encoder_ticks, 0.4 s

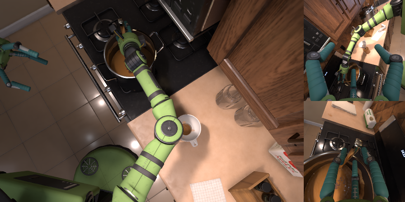R joints 82 27 -91 68 -120 24 -30, 751 -65 291, 76 43 -48, 61 -24 75, 43. L joints 74 34 -24 97 -56 82 -31, 424 55 601, -12 -96 -26, -98 15 -11, 102. Torso joints 934. Camera 266 -287 1203, 22 5 -97, 21 -98 0
2984,2352,1007,2816,681,2326,1710,43,2887,2434,1775,3156,1413,2986,1694,102,934

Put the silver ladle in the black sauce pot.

3099,2454,1006,3019,801,2565,1708,69,2887,2434,1776,3156,1414,2987,1693,102,934
